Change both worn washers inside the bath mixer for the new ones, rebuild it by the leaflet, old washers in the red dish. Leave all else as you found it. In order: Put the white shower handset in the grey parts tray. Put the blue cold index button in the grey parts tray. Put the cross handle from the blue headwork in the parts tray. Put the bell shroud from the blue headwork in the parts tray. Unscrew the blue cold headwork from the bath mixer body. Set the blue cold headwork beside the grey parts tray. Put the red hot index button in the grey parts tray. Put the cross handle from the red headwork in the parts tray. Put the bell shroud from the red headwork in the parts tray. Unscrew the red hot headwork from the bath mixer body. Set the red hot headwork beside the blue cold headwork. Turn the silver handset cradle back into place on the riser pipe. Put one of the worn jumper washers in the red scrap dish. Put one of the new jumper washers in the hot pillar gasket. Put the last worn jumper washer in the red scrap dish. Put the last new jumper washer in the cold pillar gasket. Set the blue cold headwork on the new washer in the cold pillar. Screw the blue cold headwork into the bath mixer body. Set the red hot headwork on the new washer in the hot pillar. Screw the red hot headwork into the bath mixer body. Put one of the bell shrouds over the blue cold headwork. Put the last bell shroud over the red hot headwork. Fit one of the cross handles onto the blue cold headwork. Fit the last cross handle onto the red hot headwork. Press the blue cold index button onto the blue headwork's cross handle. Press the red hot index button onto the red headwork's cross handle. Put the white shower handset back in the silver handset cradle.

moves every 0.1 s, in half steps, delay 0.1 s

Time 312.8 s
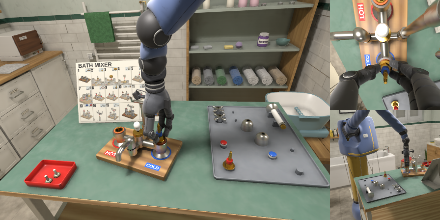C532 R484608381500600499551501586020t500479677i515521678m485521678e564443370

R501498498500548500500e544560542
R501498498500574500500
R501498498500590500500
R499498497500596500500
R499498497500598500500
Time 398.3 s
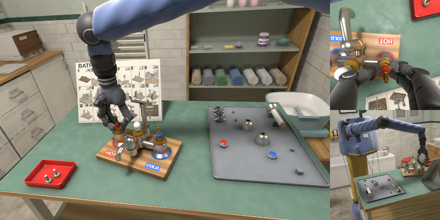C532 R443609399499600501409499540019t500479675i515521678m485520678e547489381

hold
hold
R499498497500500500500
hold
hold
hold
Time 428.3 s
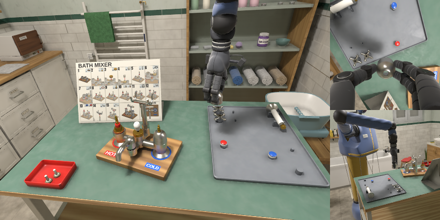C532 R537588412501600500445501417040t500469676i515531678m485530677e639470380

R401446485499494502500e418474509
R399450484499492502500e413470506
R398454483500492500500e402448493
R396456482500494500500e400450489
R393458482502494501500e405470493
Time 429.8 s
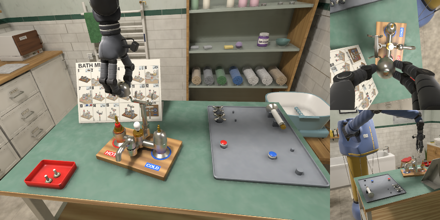C532 R452572400501600500460500408040t500469676i515531678m485530677e558455374

R457590492e453566509
R479590495e469564513
R494578498
R499560497e497556518
R502544497e497548515
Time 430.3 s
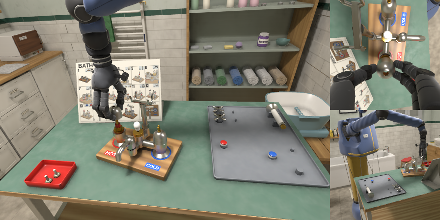C532 R443594399501600500460500408040t500469676i515531678m485530677e545470375

R499528497
R499516497
hold
hold
hold
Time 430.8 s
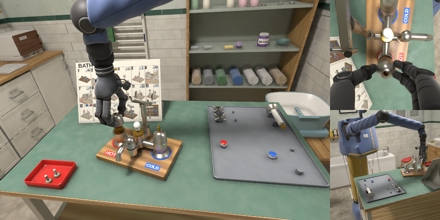C532 R443600399500600500460500408040t500469676i515531678m485530677e546476377

hold
hold
R499498497
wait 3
R499500497
R498504499
R497506501
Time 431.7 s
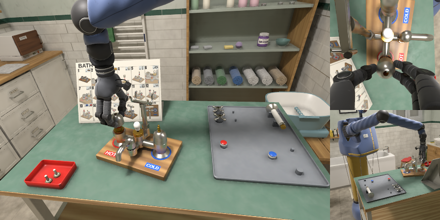C532 R444601399500600500460500408039t500469676i515531678m485530677e546477377

R498504499
R499504497
R499504497
R499504497
R499504497
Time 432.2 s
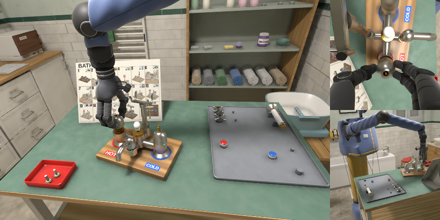C532 R443603399500600500460500408039t500469676i515531678m485530677e545478378

R499506497
R499504497
R498504496
R499504497
R499506497
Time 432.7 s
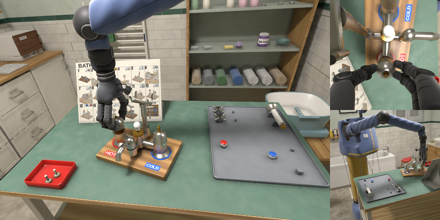C532 R443605399500600500460500408039t500469676i515531678m485530677e545479378

R498506499
R498506499
R499506497
R501508496
R499508497
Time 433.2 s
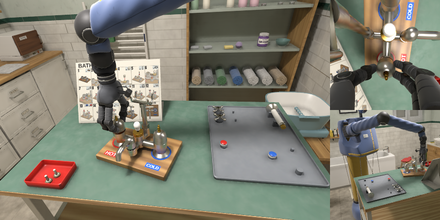C532 R443608399500600500460500408039t500469676i515531678m485530677e545481378

R499506497
R499496497
hold
hold
hold
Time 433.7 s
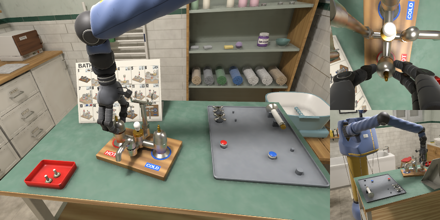C532 R443608399500600500460500408039t500469676i515531678m485530677e545482378

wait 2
Rt500507498i500493499m500494499
Rt500501500i500499500m500499500
Rt500499500i500501500m500501500
Rt500498500i500502500m500502500
Rt500497500i500503500m500504500
Rt500495500i500504500m500505500
Ri500504500m500505500
Rt500497500m500503500
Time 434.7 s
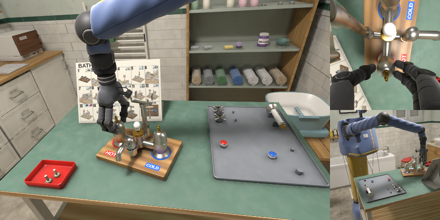C532 R443608399500600500460500408048t500464676i515535678m485535678e545482378

hold
hold
R499488497
R498464496
R498442496
R501432496
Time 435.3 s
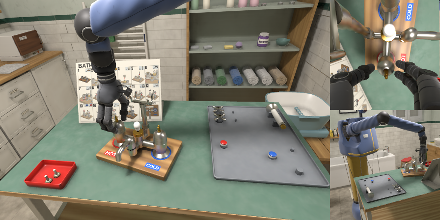C532 R443605399500600500460500408053t500462676i515537678m485537678e545480378

R504428498
R509418501498498499500e510456490
R522412508498494499500e520448489
R544414518500482500500e538444495
R564424527500470500500e556448500
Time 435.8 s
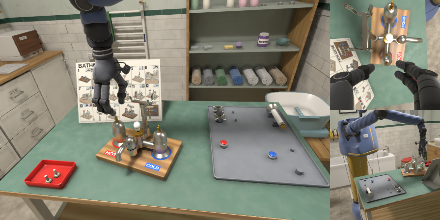C532 R446584400500600500462500407053t500462676i515537678m485537678e550467376

R581438534498464499500e567454502
R590456538498460499500e570462504
R595470542501458498500e573468504
R597480543501456498500e573474504
R599490544499454497500e570482504
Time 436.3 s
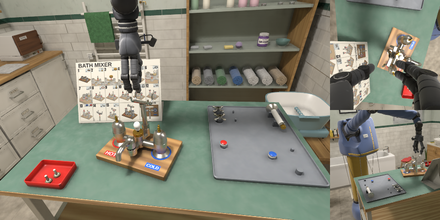C532 R468570411499600500496500400054t500462676i515537678m485537678e570453376

R599496544498452499500e568484503
R600504542500450500500
R600508542501448498500e570502507
R600514542501450498500e572522516
R597520543501450498500e569524513
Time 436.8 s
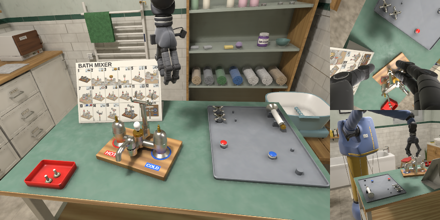C532 R496570423499600500541500409054t500462676i515537678m485537678e592449377

R595526542501448498500e570534514
R594528540501450498500e566536514
R594536540501452498500e562536512
R591540541501452498500e561546513
R589546537501454498500e560554515
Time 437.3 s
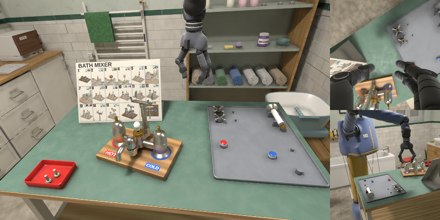C532 R522578435500600500579500438054t500462676i515537678m485537678e612456380

R585554535501456498500e557560515
R581560534500458500500e548554511
R575570532500462500500e544566513
R566576528501466498500e537568513
R557584523503474499500e530570513
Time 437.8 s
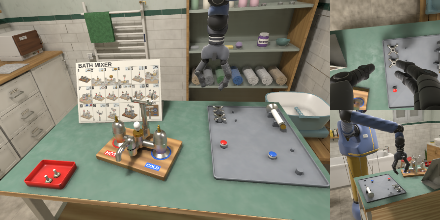C532 R545595446499600499597500475054t500462676i515537678m485537678e628471383

R542586517503486499500e524580514
R530580509e515572513
R515560503
R504538501
R501520498
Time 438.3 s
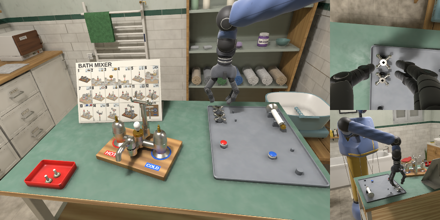C532 R556616450500600499599500488054t500462676i515537678m485537678e634487386

R501510496
R499502497
hold
hold
hold
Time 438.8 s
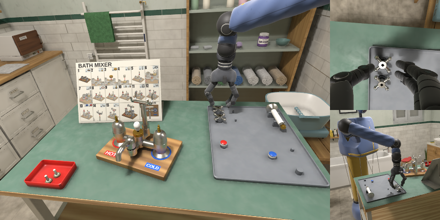C532 R556620451500600500599500487054t500462676i515537678m485537678e634489386

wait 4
R499512497t500501500i500499500m500499500
R499528497500502500500t500505499i500495499m500496499
R499530497t500502500i500498500m500498500
R499522497t500507499i500494499m500494499
R499512497t500499501i500500501m500500501
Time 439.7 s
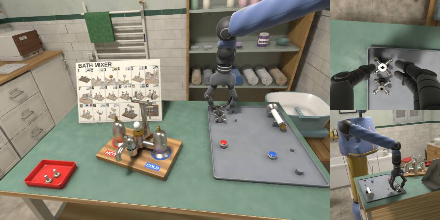C532 R556626451500600500599500486048t500464676i515535678m485535677e633492387

R499506497e497526505
hold
R501500496i500501500m500501500
hold
hold
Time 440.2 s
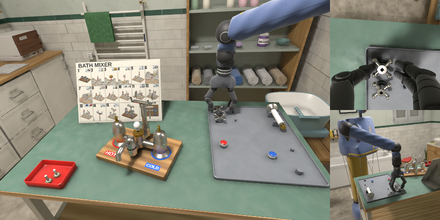C532 R556628451500600500599500486048t500464677i515534679m485535678e634495387

Rt500504500i500495500m500495500
Rt500512500i500487500m500488500
R499496497t500512500i500487500m500488500
Rt500505500i500497500m500497500
Rt500503498i500498498m500499498
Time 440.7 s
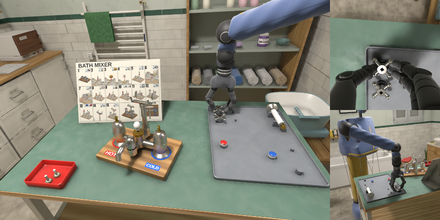C532 R556628451500600500599500486035t500470678i515528680m485528679e634495387

Rt500507497i500495497m500496498
R499496497t500509496i500492497m500493497
R499488497m500493498
R498476496t500510497i500491498m500492498
R489456488
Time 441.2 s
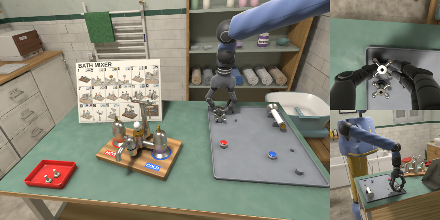C532 R556627451500600500599500486035t500471676i515528678m485528678e634495387

R478440475500498500500
R460430456500492500500
R445430442498488499500
R437436432499486497500
R432442429498484499500e471466500
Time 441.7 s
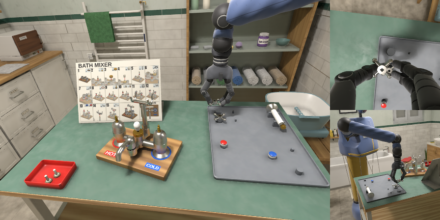C532 R547611441500600500600500493034t500471676i515527678m485528678e634487386

R432446426498482499500e471468500
R430450425498482499500e467474502
R430454425499482502500e463474501
R429456424497480501500
R428458421498480499500
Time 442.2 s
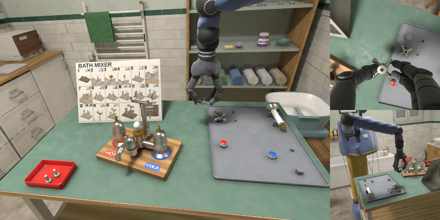C532 R529598421500600501600500509034t500471676i515527678m485528678e627477385

R427460423500482500500
R427466423499482502500
R428468421497482501500e446480501
R426472420498484499500e437478500
R424474420500486500500e437484500
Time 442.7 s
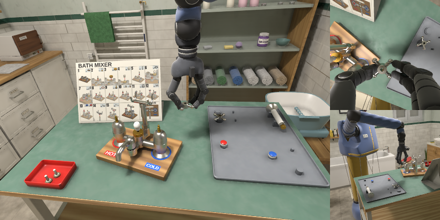C532 R509589400500600500596500527034t500471676i515527678m485528678e614470385

R425482419499488502500e437492500
R428488421e437496500
R441500435
R454508451500498500500
R471514468
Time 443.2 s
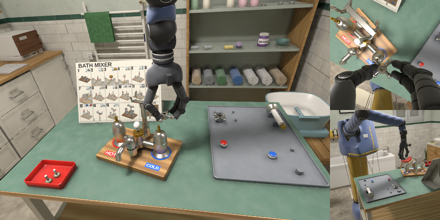C532 R491587381500600500594500533034t500471676i515527678m485528678e596467385

R485516480
R494514488
R496508495
R499504497
R499500497
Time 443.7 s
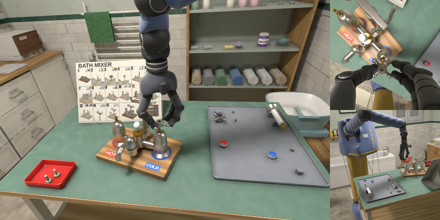C532 R488591378500600500594500534034t500471676i515527678m485528678e590469386

hold
hold
R499498497
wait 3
R497496501
R497498505
R495498507
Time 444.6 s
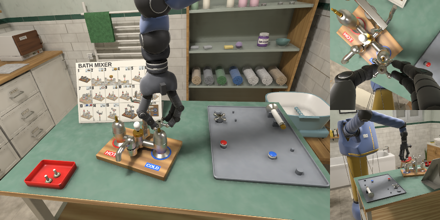C532 R487592378500600500594500534034t500471676i515527678m485528678e590470386

R495498507
R495498507
R495498507
R495500507
R497502505
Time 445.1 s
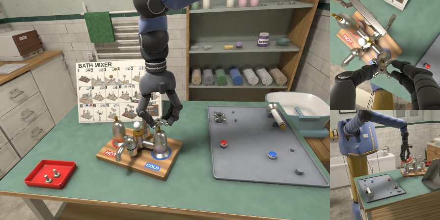C532 R487592381500600500594500534034t500471676i515527678m485528678e590470386

R499502502
R498502499
hold
R498502496
R499502497
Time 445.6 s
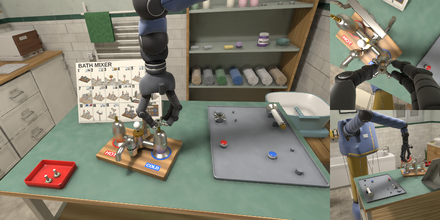C532 R486593382500600500594500534034t500471676i515527678m485528678e589471386

R499502497
R499500497
R498502496
R498502496
R499502497
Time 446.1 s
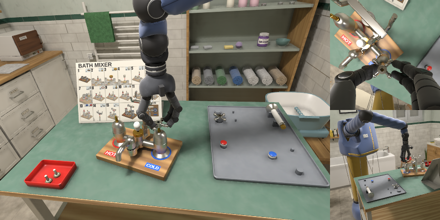C532 R486595381500600500594500534034t500471676i515527678m485528678e589472386

R499500497
R499500497
R499502497
R499502497
R498504496
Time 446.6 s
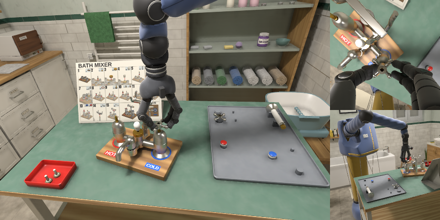C532 R486596382500600500594500534034t500471676i515527678m485528678e589473387

R499496497
hold
hold
hold
hold
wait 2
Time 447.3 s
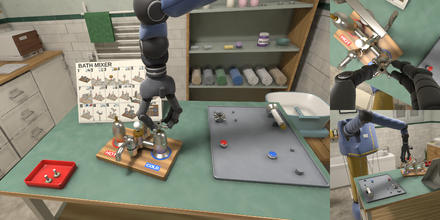C532 R486596382500600500594500534034t500471676i515527678m485528678e589473387

R499498497500494500500
R499498497498490499500
R499500497498488499500
R499500497500488500500
R499498497500488500500
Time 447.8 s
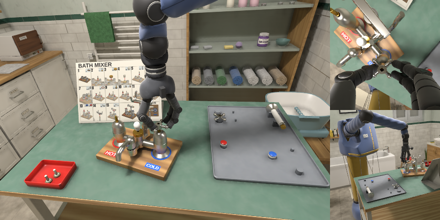C532 R486597382500600499591500541034t500471676i515527678m485528678e589473387

R499498497500490500500
R499498497500494500500
hold
hold
R499498497
R499502497503506499500
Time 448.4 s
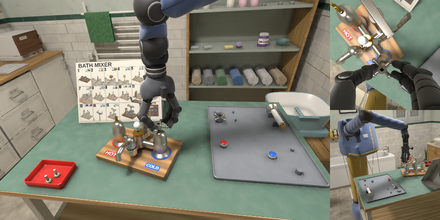C532 R486597382500600499589500546034t500471676i515527678m485527678e589473386

R499504497503510499500
R499496497500498500500
hold
hold
hold
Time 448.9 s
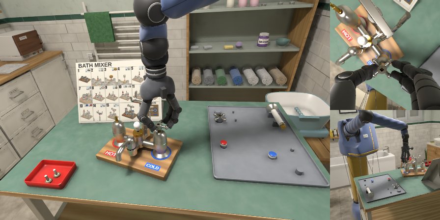C532 R486597382500600500589500545034t500470676i515527678m485527678e589473387

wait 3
R499498497500502500500
R498500499500504500500
R498504499
R499506497
R499494497
hold
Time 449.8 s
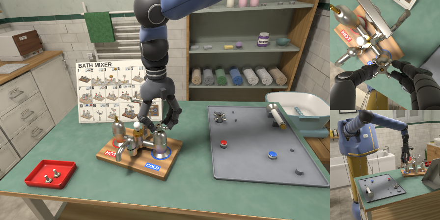C532 R486598382500600500590500543034t500470676i515527678m485527678e589474387

hold
hold
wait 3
R498500496
R498502496501502498500
R499504497
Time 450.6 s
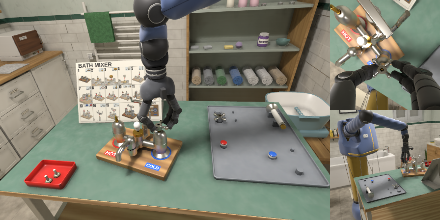C532 R486598382500600500590500543034t500471676i515527678m485527678e589474387

R498504499
R498504499
R499504497
R499496497
hold
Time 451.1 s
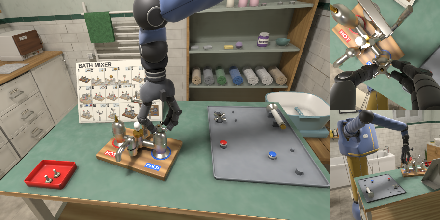C532 R486599382500600500591500542034t500471676i515527678m485527678e588474387

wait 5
R498498496
R498500496499500502500
R499500497
R499502497
R499502497
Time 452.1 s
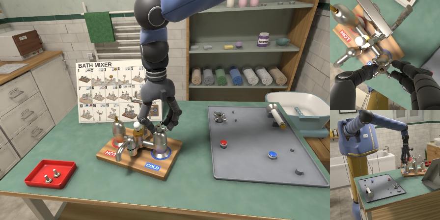C532 R486599382500600499591501542034t500471676i515527678m485528678e589475387

R498502496
R498502496
R499496497
hold
hold
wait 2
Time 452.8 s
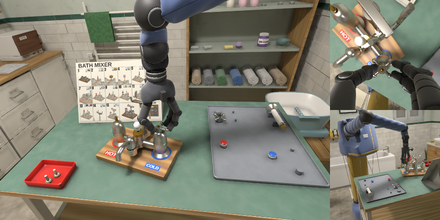C532 R486600382500600499591500542035t500471676i515527678m485528678e588475387

hold
Rt500508498i500493498m500495499
Rt500503499i500497499m500498499
Rt500499500i500501500m500501500
Rt500498500i500502500m500502500
Rt500497500i500503500m500503500
Rt500496500i500504500m500504500
Rt500495500i500506500m500505500
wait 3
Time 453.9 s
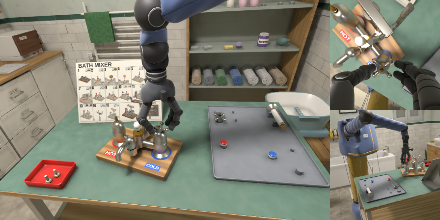C532 R486600382500600499591501542048t500464677i515534678m485534678e589475387

R499496497
R498476496503500499500
R499454497
R506446502
R516452509500502500500e520472492
R539466527500506500500e536456486
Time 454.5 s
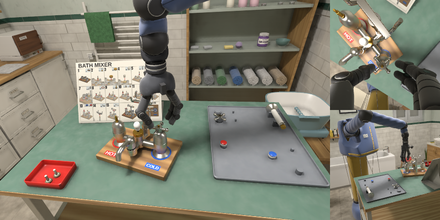C532 R487592382500600501591500542049t500463677i515535678m485535678e590471386

R563478546500512500500e557462488
R578490556500518500500e571488496
R584500561500522500500e577510502
R583506562500524500500e577518502
R583510562500524500500e573518500
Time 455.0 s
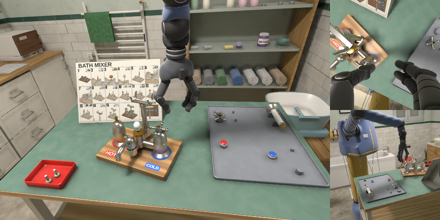C532 R501588393500600501595500532050t500463677i515535678m485535678e607464384

R581514559501526498500
R581518559501528498500
R581524559501526498500
R579528557500526500500
R578534556500524500500e553530498
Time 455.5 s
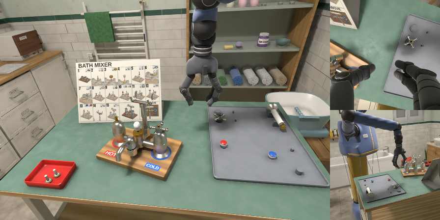C532 R527593412500600500600500506050t500463677i515535678m485535678e626470383

R578540556501522498500e547534499
R572544554503520499500e548552501
R568554549503516499500
R559562541501508498500
R544562531
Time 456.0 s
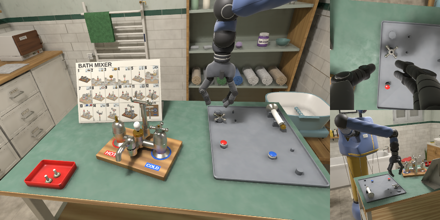C532 R547606428500600500599500486050t500463677i515535678m485535678e640481383

R525554517
R512538508
R504522501
R501512498
R499506497
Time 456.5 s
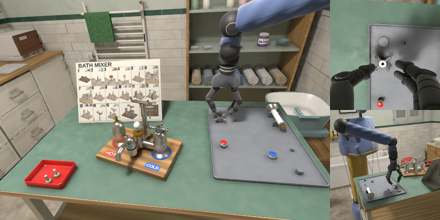C532 R554619433500600500599500486050t500463677i515535678m485535678e642488384

hold
hold
hold
R498512499500502500500
R499528502
